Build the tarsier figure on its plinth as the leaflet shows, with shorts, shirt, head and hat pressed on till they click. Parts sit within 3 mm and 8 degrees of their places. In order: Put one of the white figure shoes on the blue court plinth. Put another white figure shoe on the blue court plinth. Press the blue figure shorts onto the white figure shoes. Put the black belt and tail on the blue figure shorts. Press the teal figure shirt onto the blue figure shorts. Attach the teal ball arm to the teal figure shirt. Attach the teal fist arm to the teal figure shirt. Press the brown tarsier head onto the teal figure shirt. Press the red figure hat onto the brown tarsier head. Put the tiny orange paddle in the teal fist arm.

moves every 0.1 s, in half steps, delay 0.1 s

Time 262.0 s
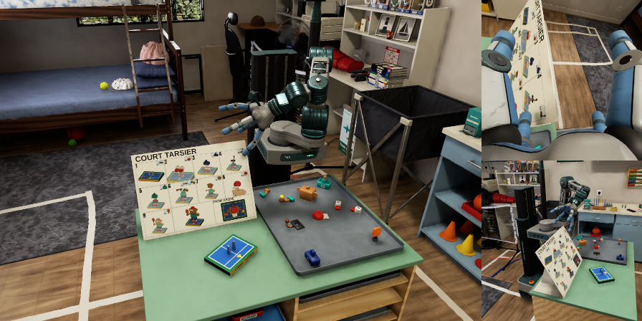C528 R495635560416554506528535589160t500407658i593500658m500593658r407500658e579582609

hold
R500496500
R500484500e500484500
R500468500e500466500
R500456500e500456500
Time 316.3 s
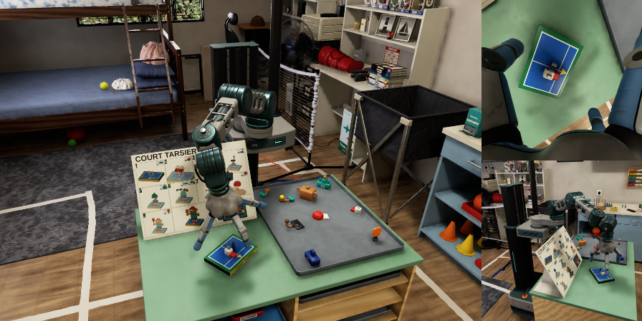C528 R495682476520598508553496415138t500422658i624500638m500579658r376500638e500594535

R551490534470502516500t500511500m500490500
R570490544466500518500t500512500m500489500
R577494551466500516500t500512500m500489500
R581498554467500512500t500512500m500490500
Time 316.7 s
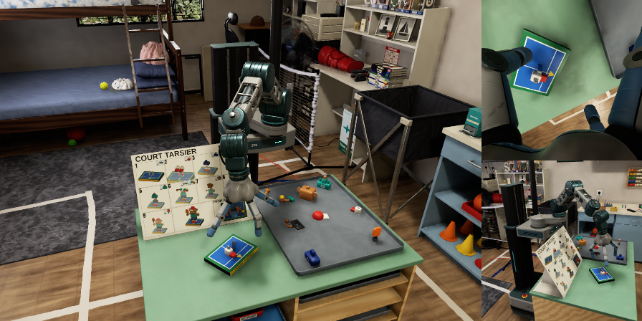C528 R508681484510598484553481417110t500438658i624500638m500567658r376500638e520579552

R592500559471500510500t500512500m500489500
R598502560479500507500t500512500m500489500
R596504559484500502500t500512500m500489500
R596504557492498497500t500512500m500488500
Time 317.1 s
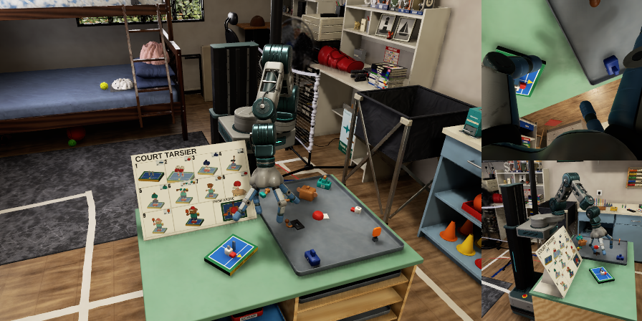C528 R528681496506594467554469422083t500452658i624500638m500554658r376500638e535570569

R596504559500496496500t500511500m500488500
R596506557503496494500t500505500m500487500
R596508557503496494500m500497499
R596508557503496494500t500507498i499500501m500491497r501500501e543498537
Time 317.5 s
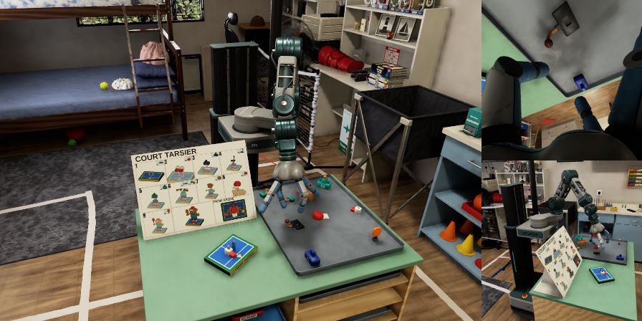C528 R549682508510594467555467423061t500462658i624500638m500542658r376500638e545567577

R596508557505496491500t500502499i499500500m500496499r500500499
R596508557505496491500t500506498i498500502m500489497r502500501
R594510555505496491500t500508497i494500505m500484495r506500505
R594510557505496491500t500499501i501500499m500501501r499500499
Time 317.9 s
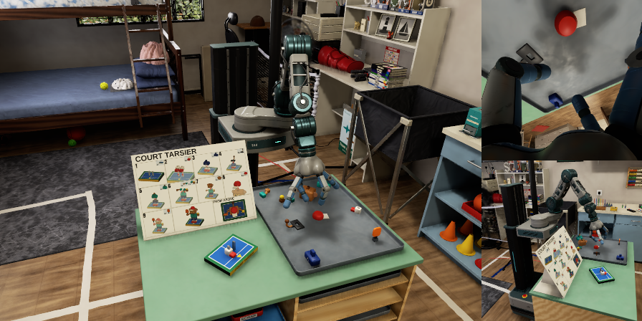C528 R570684520517594470555466424044t500468655i622500640m500532655r378500640e553567584

R596510557505496491500t500502500i499500501m500497500r501500501
R594510555507496491500t500494503i504500497m500508504r496500497
R594512555507496491500e537512526
R592512555503496494500e540512533
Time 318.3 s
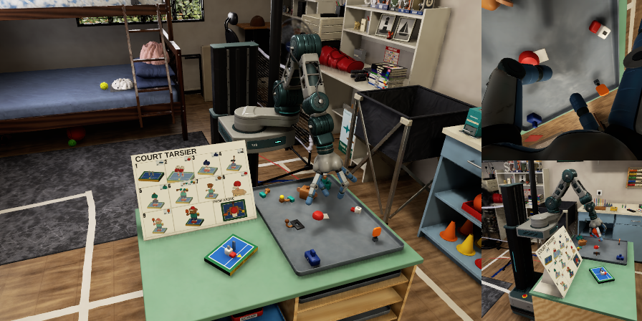C528 R591686532523594475555466424050t500466657i623500639m500534657r376500638e562568589

R587510554501496494500t500498500e540512527
R572510541m500501500
R550508528
R526504517
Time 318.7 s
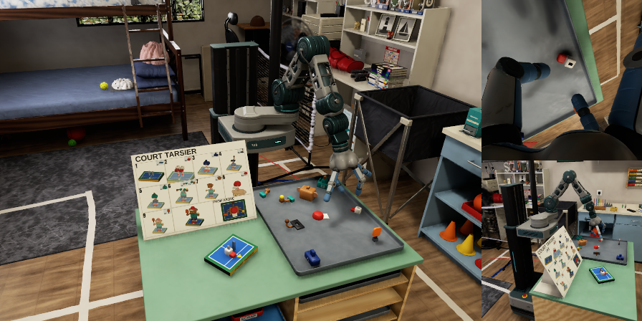C528 R606689541526593476555465424054t500464657i624500638m500536658r376500638e569569594

hold
R500500500
hold
R500502500502500500500
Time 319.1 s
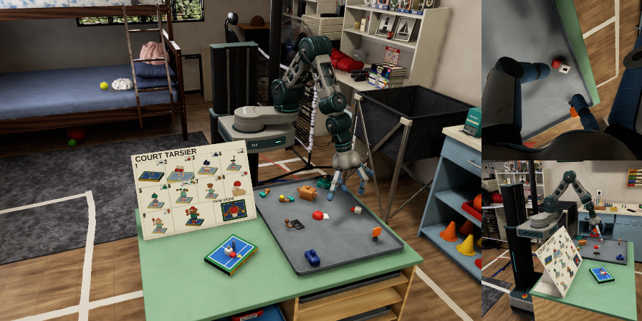C528 R607689542526593476555465424054t500464657i624500638m500536658r376500638e570570595

R505510493507496507500
R512520486514494518500
R516526484517492524500
R518528484519492524500
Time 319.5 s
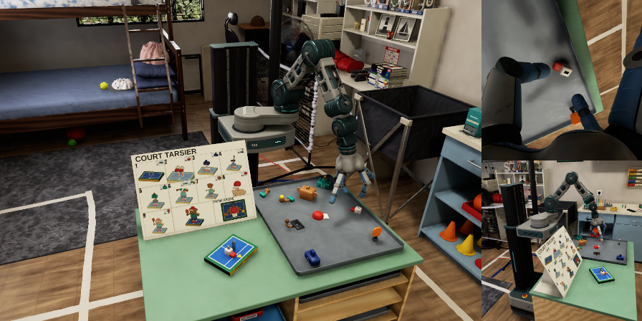C528 R609693540517597485561478424054t500464657i624500638m500536658r376500638e574574589

R516532484519492524500
R516536484519492522500
R513540488514494516500
R507542493507496509500
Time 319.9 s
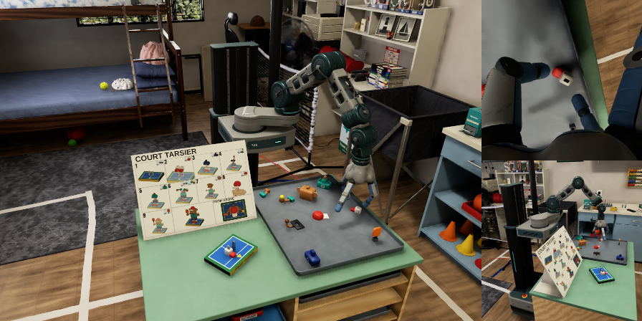C528 R612700537502600499567498426054t500464657i624500638m500536658r376500638e582584580

R502538498502498504500
R500528500
R500514500
R500504500
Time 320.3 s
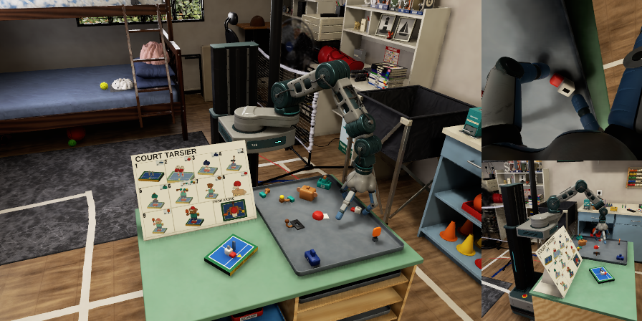C528 R612706537500600500568500427054t500464657i624500638m500536658r376500638e584588577

hold
hold
R500504500t500505500m500495500
R500506500
R500504500t500505500m500495500
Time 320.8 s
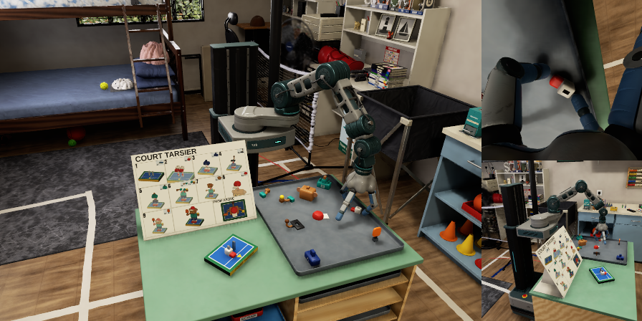C528 R612707537500600500568500427047t500467657i624500638m500533658r376500638e585589577

Rt500505500m500495500
Rt500505500m500495500
Rt500505500m500495500
Rt500505500m500495500
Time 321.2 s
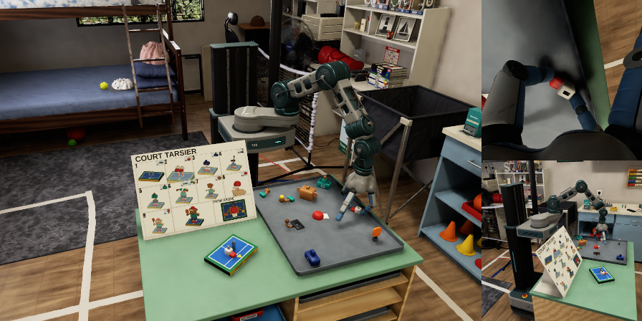C528 R612707537500600500568500427037t500472658i624500638m500529658r376500638e585589577

R500496500t500502499m500497499
R498478498t500505497i498500502m500491496r502500502
R491458495498502498500t500508496i494500505m500485493r506500505
R464450484491516489500t500509496i493500506m500484493r507500506
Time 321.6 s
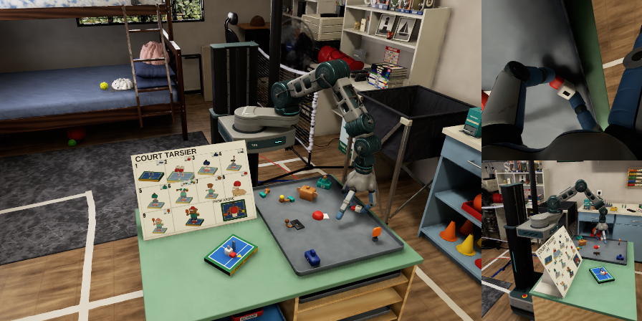C528 R612703536501600499568499426034t500474657i622500640m500527657r377500640e583585578

R438450471485534480500t500509496i493500506r507500506e436446524
R421458464483550478500i493500505r507500505
R417470462485558478500i493500505r507500505
R417480462489562479500t500509497i493500505r507500505
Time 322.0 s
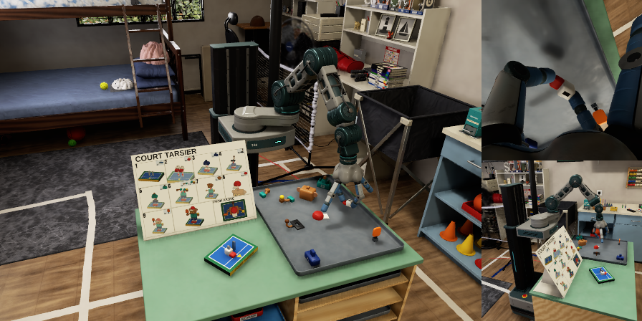C528 R597694529513598485538481410034t500474656i613500647m500527657r386500647e570575582

R416484460493564479500i493500505r507500505
R418486460496566480500i493500505r507500505
R420488460498566482500i494500504r507500504
R420490460500566484500i497500501r504500502
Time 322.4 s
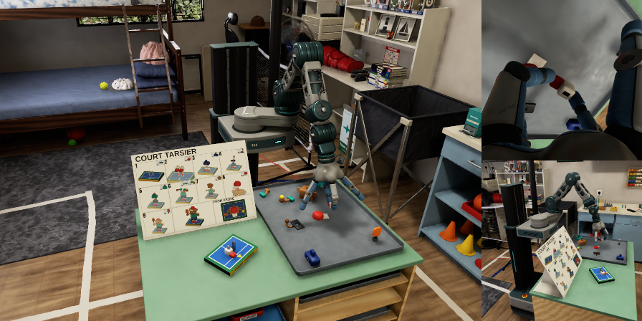C528 R579691520517595473488475404034t500474657i606500652m500527657r394500652e559572581

R418490460502564484500i500500499
R421492462504564483500i500500499r503500501
R423494461506564485500i495500502r504500502e466502486
R420494460506566485500i493500504r505500502e468510484
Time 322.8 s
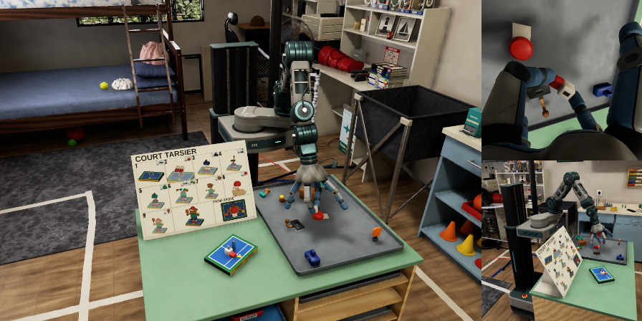C528 R562689512514594468441482421034t500474657i604500652m500527657r398500654e551572577

R420494460506566485500
R423494461506564483500
R422498459504564483500
R420496458504566483500
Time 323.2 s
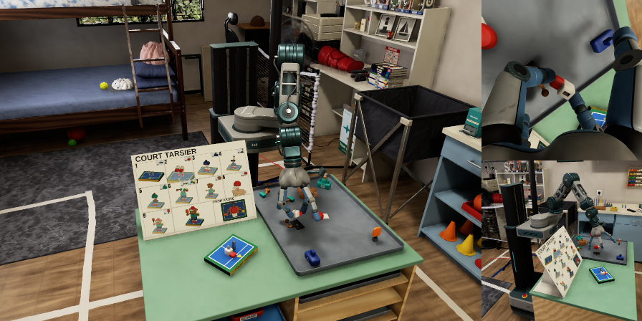C528 R545688503510594466409494458034t500474657i598500656m500527657r402500655e543573573

R420498460506566485500
R420500460508566485500
R422500459508564485500
R420500460512564486500
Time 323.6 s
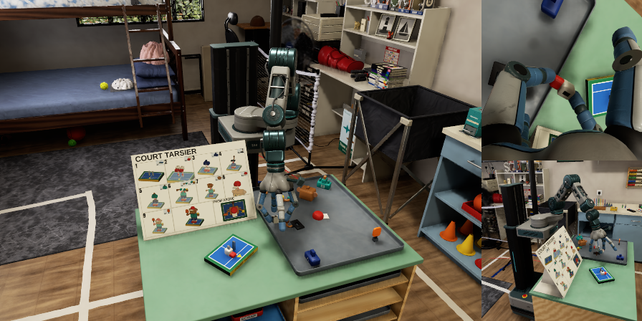C528 R528688495504595468400507506034t500474657i598500656m500527657r402500655e535575565

R420500458515564488500
R420502456519564490500
R420504456523564491500
R416508456527562493500
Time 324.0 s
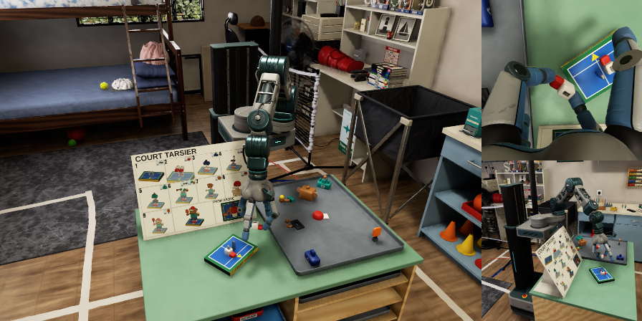C528 R510688486500598482416510553034t500474657i598500656m500527657r402500655e526581553

R420512458528554495500e446562426
R439520467522536497500
R465526480516516500500
R485518492
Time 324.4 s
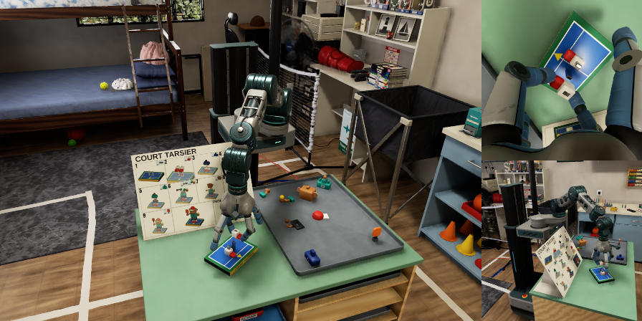C528 R497692479500600499434501575034t500474657i598500656m500527657r402500655e517593540

R496506499502502500500
hold
R500500500
hold
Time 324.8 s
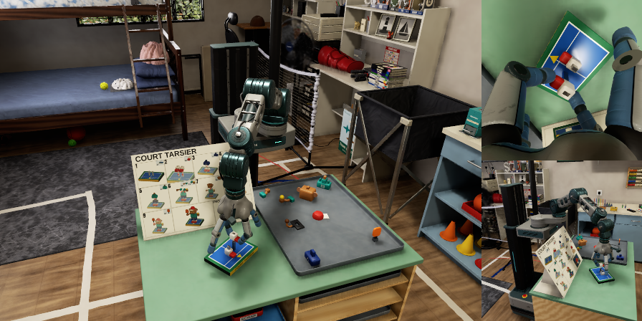C528 R497693479500600500435500576034t500474657i598500656m500527657r402500655e516594540

hold
R500502498498496500500
R501506496498492500500
R502510498500494500500
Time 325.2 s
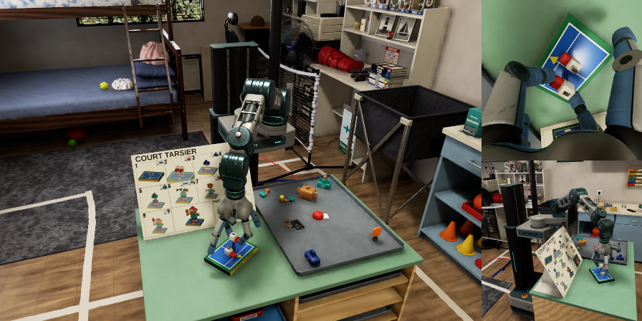C528 R497694479500600499433500574034t500474657i598500656m500527657r402500655e516594540

R500510500
R500510500
R500510500
hold
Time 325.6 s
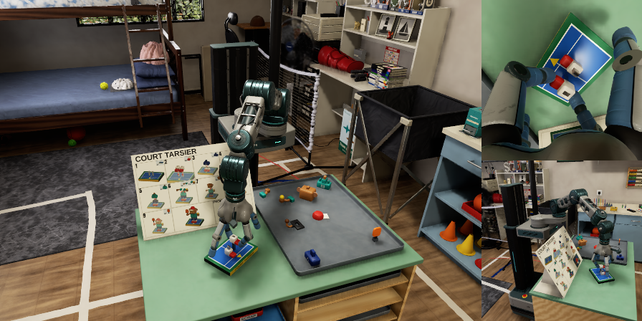C528 R497696479500600500432500574034t500474657i598500656m500527657r402500655e516595539

R500502500
hold
hold
R500512500
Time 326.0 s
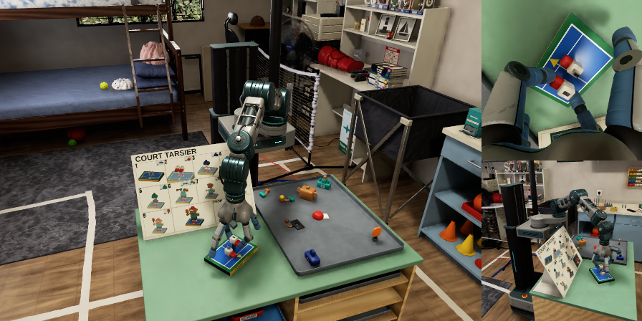C528 R497696479500600500432500574034t500474657i598500656m500527657r402500655e516596539

R500524500
R500530500
R500526500
R500522500
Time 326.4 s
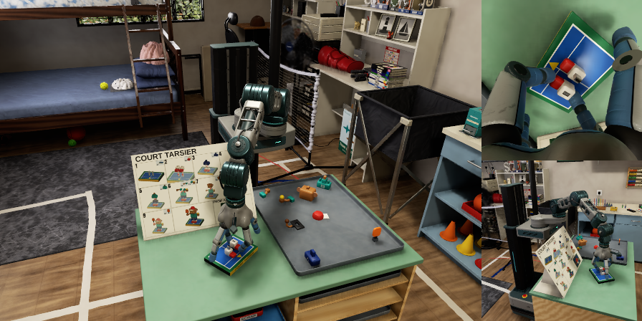C528 R497702479500600500432500574034t500474657i598500656m500527657r402500655e515599537

R500516498
R498510500
hold
hold
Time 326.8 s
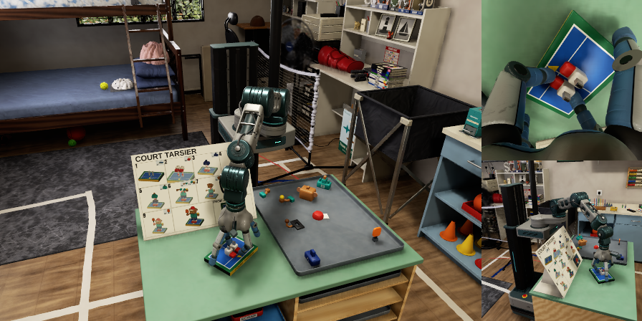C528 R497704479500600499432500574035t500473657i598500656m500527657r402500655e515600537

Rt500504498m500492497
R500504500t500501500m500501500
Rt500498500m500502500
R500498500t500496500m500504500
R500482500t500492500i507500496m500507500r493500496
R502462500498498500500t500493500i515500491m500507500r484500491
R512446502488494501500i520500487m500504500r482500489
R529442502476490501500i516500489r486500491
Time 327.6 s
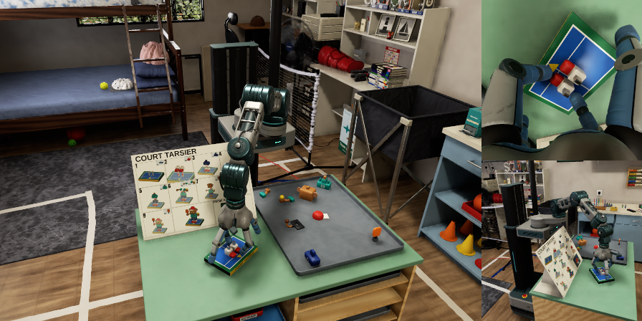C528 R497699479500600498432501573049t500466657i607500651m500534657r392500650e517594540

R553450503464478502500i512500491r489500492
R571464505458464505500i508500494r491500493
R585476505463452509500
R593484502473446511500i503500497e550478546
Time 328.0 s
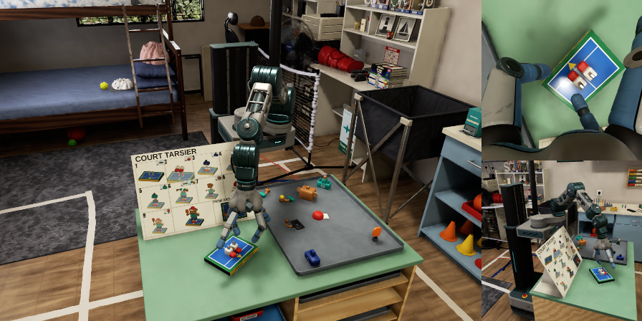C528 R509689479500596471418516555051t500465657i622500640m500535657r378500640e527583554

R599492500486442514500e550490528
R603494499494440515500r499500499e548498516
R605498501496440515500
R603502501496440515500
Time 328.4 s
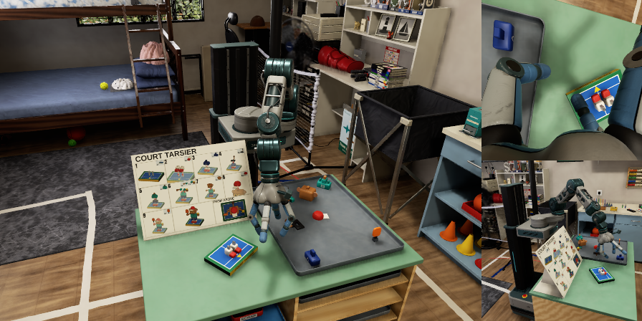C528 R531687478505593463401511513051t500465657i624500638m500535657r376500639e537582558

R601504500496444515500
R593504499496450513500
R572504499497464508500
R548502500499480504500
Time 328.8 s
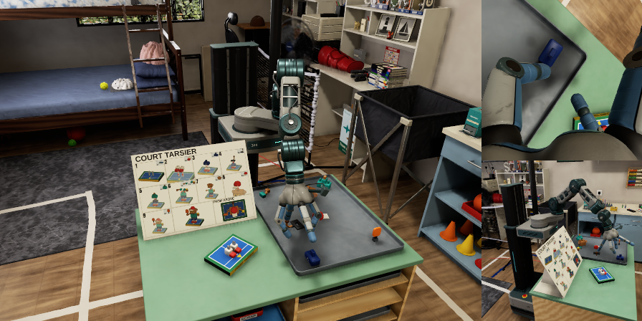C528 R552688478510592463404500473051t500465657i624500638m500535657r376500638e546583558

R524502501498492500500
hold
R498500500500500500500
hold
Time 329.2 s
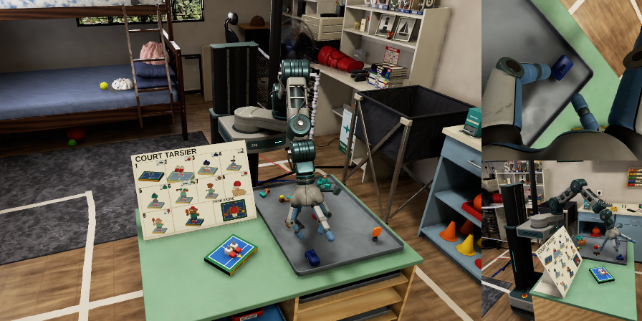C528 R556688478512592463405499468051t500465657i624500638m500535657r376500638e547583558

R500500500
R502502498502500500500
R503510490513500504500t500502500i499500501m500495499r501500500
R504520481523500507500i500500499m500498500r500500499
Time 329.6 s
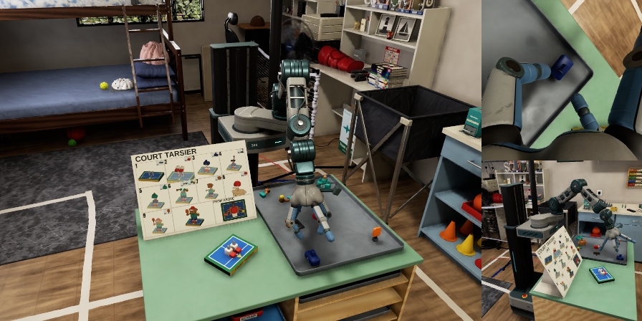C528 R556689478511593464405499467051t500465657i624500638m500535657r376500638e547584556

R507526475529500508500t500503500i499500500m500495499r501500501
R507528475532500510500t500501501i501500499m500500501r499500499
R507530475532500510500t500503499i499500501m500496499r500500501
R507534477529502508500t500500501i501500500m500502501r499500500
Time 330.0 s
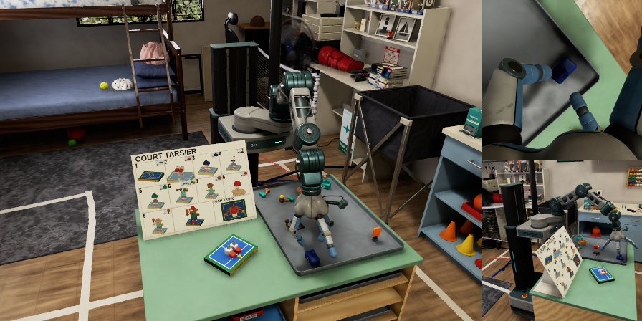C528 R557694473504599486406499467045t500467657i624500638m500531657r376500638e548596543

R504540483521500507500
R503544492513500504500t500499501
R502538498
R500528498
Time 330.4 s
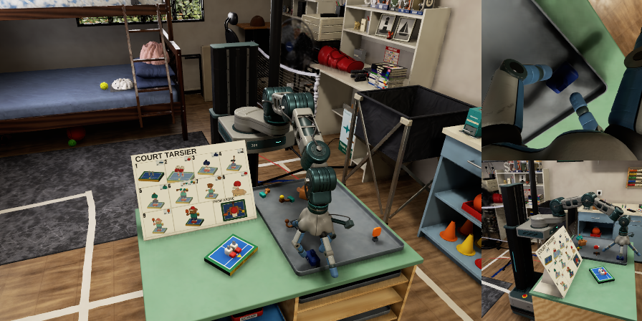C528 R558703471500600500405500468046t500468658i624500638m500532657r376500638e548608535

R500514500
R500504500500500500500
hold
hold
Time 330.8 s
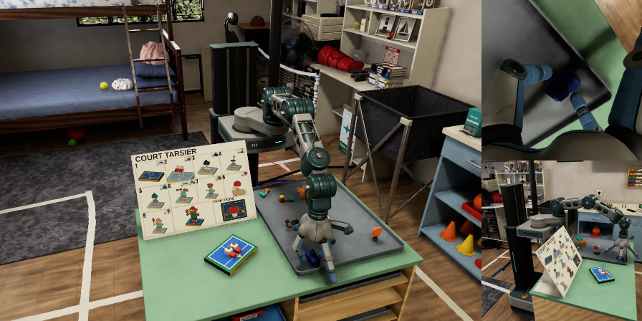C528 R558706471500600500405500468046t500468658i624500638m500533658r376500638e548609535

R500480498
R500460500
R500450500
R500448502
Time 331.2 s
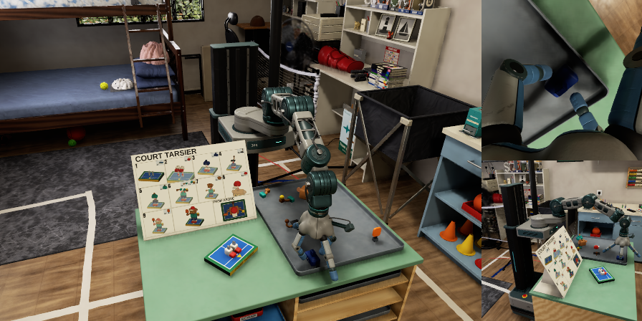C528 R558700471500600500405500468046t500468658i624500638m500533658r376500638e548605536

R498452512492500497500e504450534
R493456525483500494500e505434554
R490468533479500495500
R490482530479500495500
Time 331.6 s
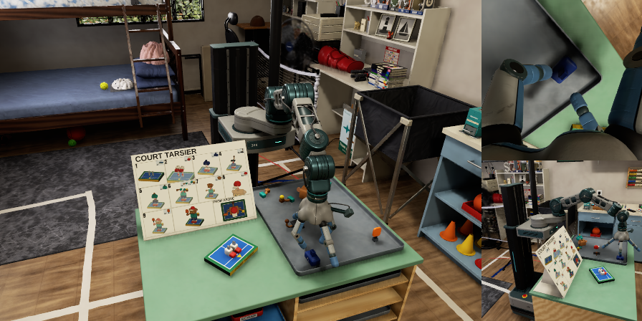C528 R558690474503600491405500468046t500468658i624500638m500533658r376500638e549592545

R493492521475500493500
R496494515470500490500
R497496510470500490500
R497498508475500491500
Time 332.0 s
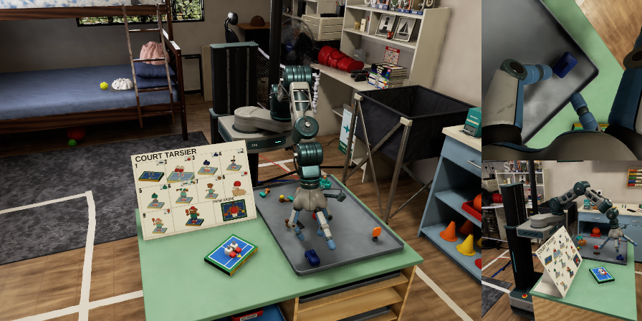C528 R556689478509596472405499468046t500468658i624500638m500533658r376500638e547584556

R499500504483500496500
hold
hold
hold
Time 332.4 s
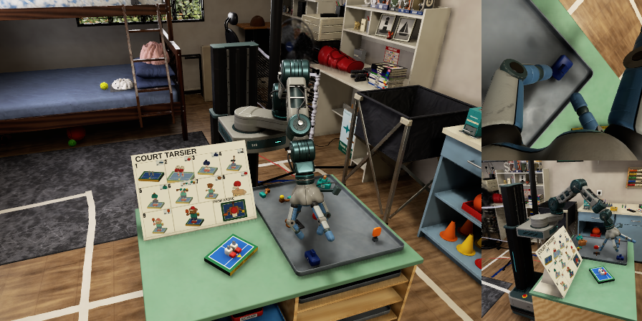C528 R556688478511592462405499468046t500468658i624500638m500533658r376500638e547583558

R503510492513500504500
R506520481525500507500
R507528473531500508500
R507528475532500510500
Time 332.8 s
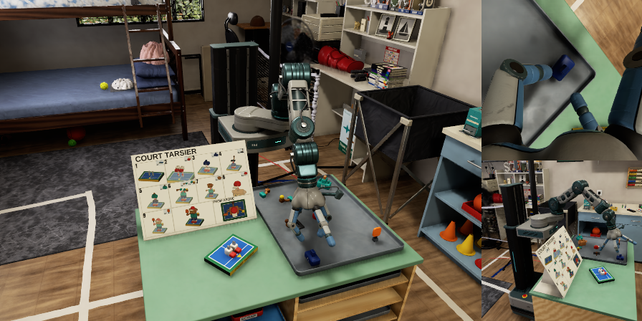C528 R557691476508596473405499468046t500468658i624500638m500533658r376500638e548589550

R509528477532500510500
R507532477530500510500
R504540483523500507500
R503544492512500502500
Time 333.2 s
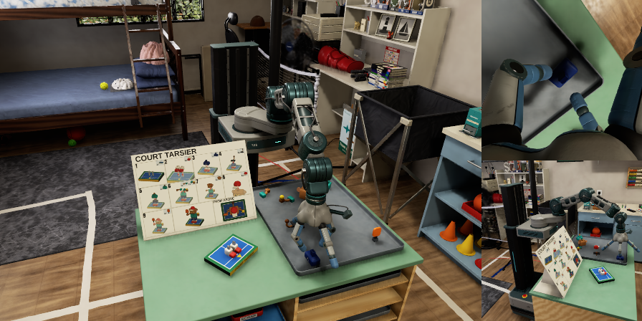C528 R558698471501600496405499468046t500468658i624500638m500533658r376500638e548603537

R501538496504500501500
R500528498
R500516500
R500504500
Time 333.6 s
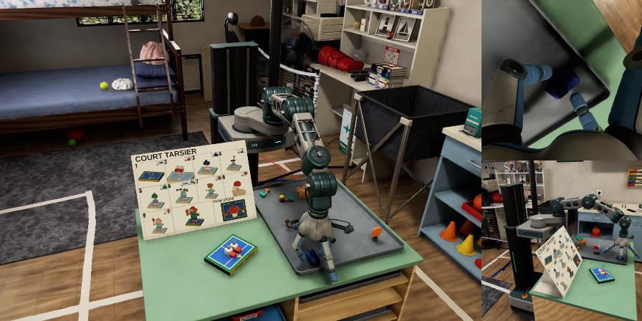C528 R558706471500600500405500468046t500468658i624500638m500533658r376500638e548609535

hold
hold
R500504500t500506500m500495500
R500506500
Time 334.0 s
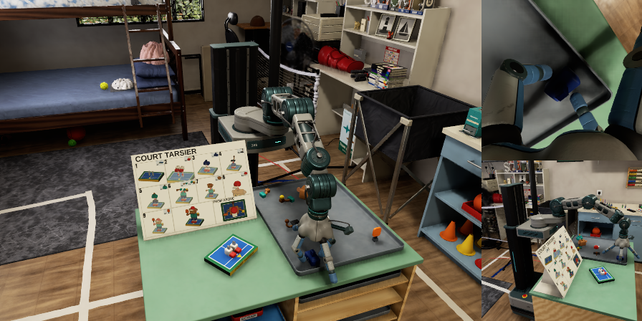C528 R558706471500600500405500468044t500469658i624500638m500532658r376500638e548609535

Rt500506500m500495500
R500502498t500506500m500495500
Rt500506500m500495500
R500496500t500506499m500495500
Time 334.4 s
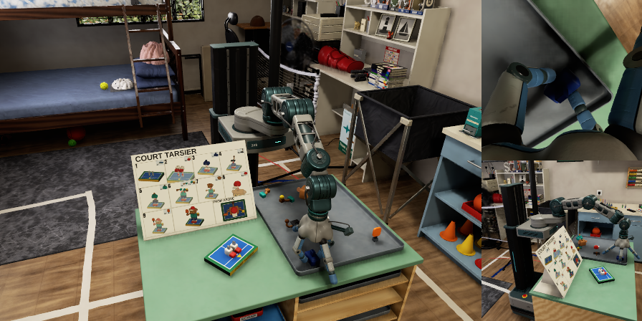C528 R558707471500600500405500468030t500477658i624500638m500526658r376500638e548610535

R498478502t500502499m500499499
R494458503496496499500t500508496i498500501m500487494r502500501
R476444503481482494500t500515492i495500504m500476487r505500504e491430539
R455442508467468494500t500520489i493500506m500469482r507500506e484414564
